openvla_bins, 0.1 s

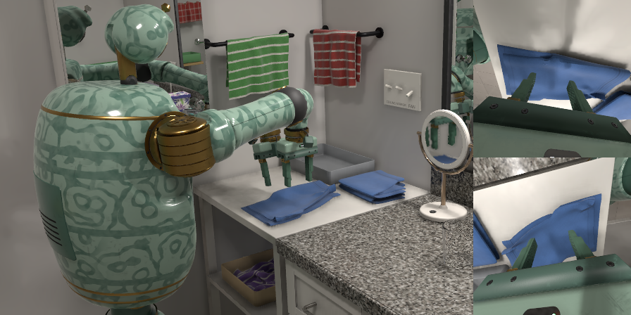R 177 64 1706, 7 96 29, -87 20 -46, 63. L 126 68 1808, 19 98 6, 87 -20 45, 62. Base. Camera 1508, -7 -96 -28

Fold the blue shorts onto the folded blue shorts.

128 132 130 128 128 128 146 128 130 128 128 128 128 145 128 128 128
